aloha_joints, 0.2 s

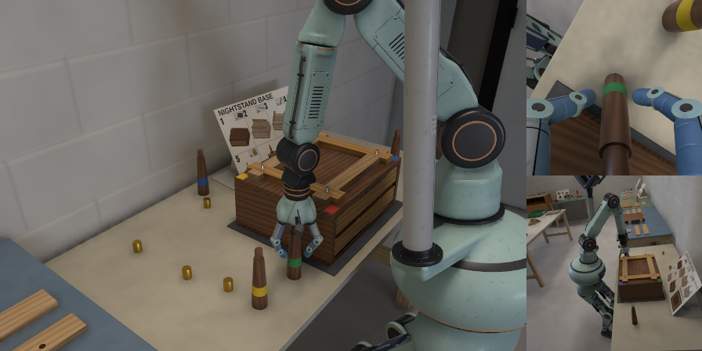R joints -48 31 135 -39 10 61, 191 257 82, 0 1 -100, 90 43 0, 48, tips 0 -32 146, 28 16 147, -28 16 146. Torso joints 255. Base. Camera -499 819 752, 73 -50 -47, -57 -82 -1
[-0.838, 0.543, 2.363, -0.689, 0.168, 1.069, 0.33, 0.000, -0.032, 0.146, 0.028, 0.016, 0.147, -0.028, 0.016, 0.146, 0.255, 0.000, 0.000, 0.000]

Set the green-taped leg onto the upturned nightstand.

[-0.838, 0.543, 2.363, -0.689, 0.168, 1.069, 0.28, 0.000, -0.028, 0.146, 0.024, 0.014, 0.147, -0.024, 0.014, 0.146, 0.255, 0.000, 0.000, 0.000]
